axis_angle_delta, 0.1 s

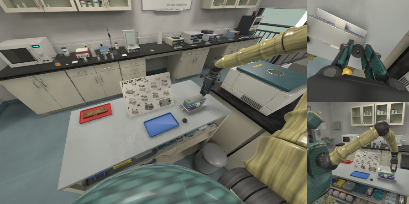R 683 -601 149, 0 0 -100, 29 -96 0, 32. Base. Head -14 44. Camera 131 -20 686, 70 -17 -70, -24 -97 0

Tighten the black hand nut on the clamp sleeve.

position: -0.1 -0.1 0.0; rotation: 0.31 0.95 0.00 0.5; gripper: 0.0
base: 0.0 0.0 0.0
